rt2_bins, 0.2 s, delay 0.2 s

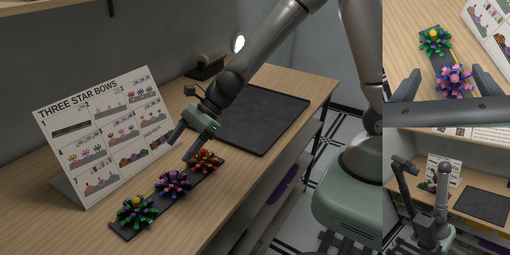R 472 335 959, 29 62 -73, 91 -42 0, 80. Camera 50 863 1455, 49 -68 -53, -81 -59 0

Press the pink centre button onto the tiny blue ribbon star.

0 109 128 131 106 139 128 70
